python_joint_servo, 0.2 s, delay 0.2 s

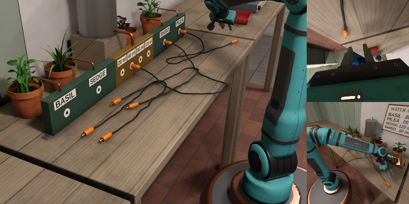R joints 44 -5 116 -48 48 78, 418 -520 82, -6 -70 -71, 100 -9 1, 30. Camera -23 1138 627, 39 -78 -49, -89 -45 1
arm.servo_j([0.775, -0.095, 2.032, -0.829, 0.831, 1.356])
arm.gripper.move(0.030)

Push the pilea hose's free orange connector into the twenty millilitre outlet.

arm.servo_j([0.784, -0.040, 1.978, -0.859, 1.069, 1.611])
